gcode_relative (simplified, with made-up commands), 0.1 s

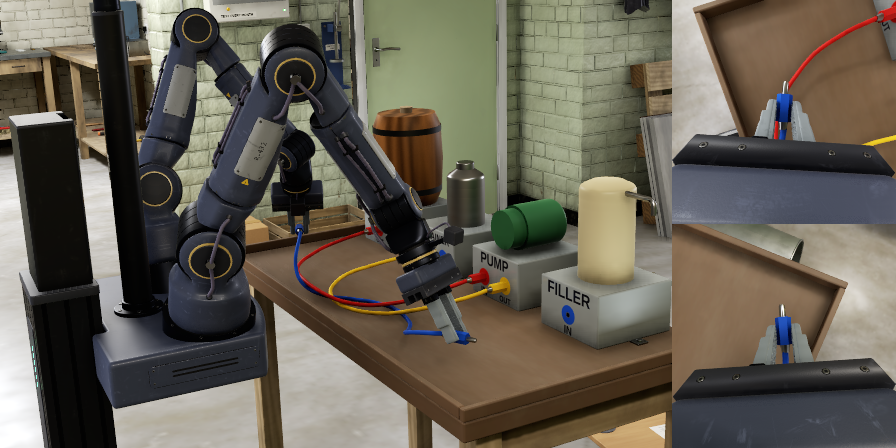R 397 -402 91, 23 -42 -88, -87 -49 0, 18. L 398 279 110, 18 46 -87, 93 -37 0, 18. Base. Camera -349 -1688 681, 38 89 -26, 91 -40 -5

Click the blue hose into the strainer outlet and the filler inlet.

T1 G91 G1 X13.4 Y6.1 Z4.4 A0.0 B0.0 C4.0 S0.2
T2 G91 G1 X11.7 Y-13.5 Z-0.9 A0.1 B-0.1 C-3.9 S0.2
